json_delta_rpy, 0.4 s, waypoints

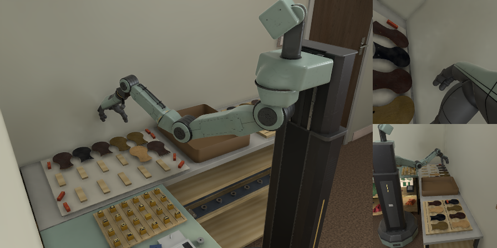R 407 -754 161, -23 -26 -94, 71 -70 3, 100, tips 20 -4 148, 31 115 150, 8 115 150, -13 48 80. Base. Camera 859 710 879, -46 -76 -45, -85 52 -2

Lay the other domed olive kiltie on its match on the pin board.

{"arm": {"position": {"x": -5.9, "y": -12.6, "z": 1.0}, "rotation": {"roll": -1.5, "pitch": 0.3, "yaw": -0.5}, "grip": 0.87, "thumb": {"thumb_x": -0.9, "thumb_y": -0.8, "thumb_z": 0.0}, "index": {"index_x": 0.0, "index_y": 0.2, "index_z": 0.0}, "middle": {"middle_x": 0.0, "middle_y": 0.6, "middle_z": 0.0}, "ring": {"ring_x": 0.0, "ring_y": 0.0, "ring_z": -1.5}}, "base": {"forward": 0.4, "left": 0.0, "turn_left": 0.0}}
